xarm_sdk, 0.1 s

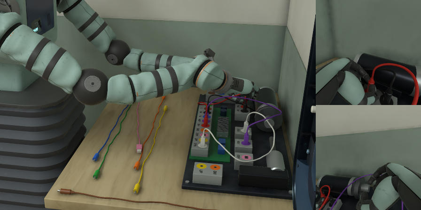R 665 22 1000, 7 77 -63, 99 -10 -1, 11, tips 15 22 91, 15 56 92, 5 36 62. L 686 203 899, 57 -52 -63, -70 -71 -5, 2, tips 16 -27 92, 16 -47 92, 6 -37 53. Base. Camera 615 -1199 1484, -15 90 -40, 99 16 1
right.set_servo_cartesian([665.0, 22.4, 1000.1, -179.3, -50.6, 83.6])
right.set_gripper_position(120)
right.move_thumb(14.8, 22.4, 90.6)
right.move_index(14.7, 56.5, 92.1)
right.move_middle(5.1, 36.3, 62.4)
left.set_servo_cartesian([686.3, 202.6, 899.0, -175.6, -50.5, -47.9])
left.set_gripper_position(23)
left.move_thumb(16.1, -27.5, 91.7)
left.move_index(15.6, -47.0, 92.3)
left.move_middle(5.6, -37.5, 53.0)
base.move(0.0, 0.0, 0.0)

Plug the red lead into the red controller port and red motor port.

right.set_servo_cartesian([665.9, 22.5, 999.5, -179.2, -50.6, 83.5])
right.set_gripper_position(118)
right.move_thumb(14.8, 22.2, 90.6)
right.move_middle(4.7, 36.2, 62.2)
left.set_servo_cartesian([686.3, 202.6, 893.2, -175.9, -50.3, -47.6])
left.set_gripper_position(0)
left.move_thumb(19.4, -56.8, 67.3)
left.move_index(22.6, -20.7, 66.3)
left.move_middle(5.6, -38.0, 52.5)
base.move(-0.1, 0.0, 0.0)
